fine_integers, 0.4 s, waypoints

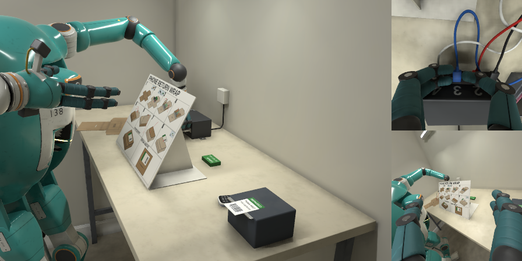R 364 -309 361, 26 96 -9, 92 -28 -27, 126, tips 0 -75 146, 12 74 147, -12 74 147. L 427 418 35, 6 8 -99, -56 83 3, 14, tips 0 17 129, 12 -13 130, -12 -15 130. Base. Camera 681 -941 497, -14 94 -32, 99 15 1
36403,-30876,36058,-15711,-8858,-11558,12610,0,-7490,14558,1152,7364,14674,-1151,7364,14674,42747,41784,3543,-8853,29279,899,1384,0,1674,12945,1152,-1331,13000,-1151,-1508,13033,0,0,0

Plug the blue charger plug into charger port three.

36410,-30876,36055,-15712,-8857,-11557,12610,0,-7487,14560,1152,7360,14675,-1152,7360,14675,42745,41781,3965,-8869,29282,897,1848,0,1804,12972,1151,-1714,13054,-1152,-1806,13111,-5,-2,1
